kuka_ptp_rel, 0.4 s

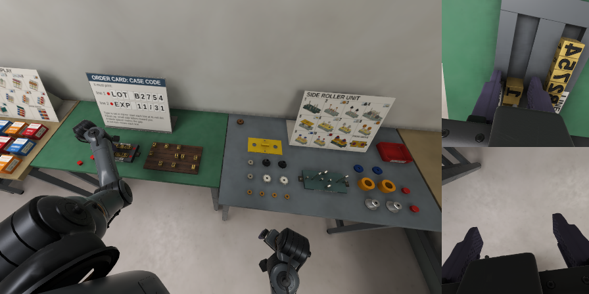R joints -1 10 -36 114 24 -109 13, 350 -100 922, 0 0 -100, 0 -100 0, 94. L joints 5 25 71 70 29 -97 24, 144 764 895, 0 0 -100, 82 58 0, 37. Torso joints 548. Base. Head 42 59. Camera 211 46 1666, 39 35 -85, 67 -74 0

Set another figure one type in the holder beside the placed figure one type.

R: PTP_REL {A1 -0.01, A2 0.04, A3 0.09, A4 0.03, A5 -0.01, A6 -0.03, A7 -0.07}
L: PTP_REL {A1 -3.39, A2 -4.83, A3 -8.79, A4 12.87, A5 4.86, A6 -7.78, A7 6.34}
